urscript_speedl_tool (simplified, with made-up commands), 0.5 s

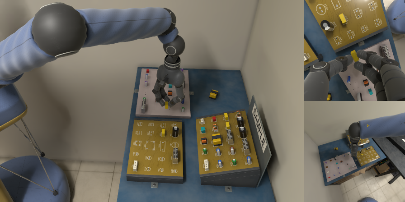R 68 828 916, -4 100 0, -86 -4 52, 3, tips 0 -14 176, 15 14 178, -15 9 177. Base. Camera 928, 0 67 74, 100 0 0

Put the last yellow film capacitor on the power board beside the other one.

speedl(in_tool([0.081, -0.027, 0.087, -0.02, 0.02, 0.03]), a=5)
rq_move(254)
set_thumb([0.000, 0.000, 0.000])
set_index([0.000, 0.000, 0.000])
set_middle([0.000, 0.000, 0.000])
set_base([0.000, 0.000, 0.000])
